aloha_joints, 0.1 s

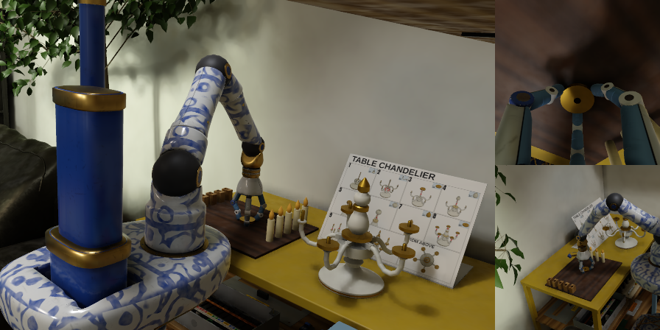R joints -31 44 -17 100 19 39 86, 516 153 24, 0 0 -100, 13 -99 0, 48, tips 0 -32 147, 27 16 146, -28 16 147. Torso joints 508. Base. Camera -631 -772 582, 75 62 -25, 65 -76 7
[-0.547, 0.770, -0.298, 1.743, 0.332, 0.677, 1.505, 0.33, 0.000, -0.032, 0.147, 0.027, 0.016, 0.146, -0.028, 0.016, 0.147, 0.508, 0.000, 0.000, 0.000]

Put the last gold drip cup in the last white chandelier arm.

[-0.550, 0.760, -0.302, 1.745, 0.329, 0.685, 1.508, 0.22, 0.000, -0.023, 0.144, 0.014, 0.008, 0.141, -0.015, 0.008, 0.142, 0.508, 0.000, 0.000, 0.000]
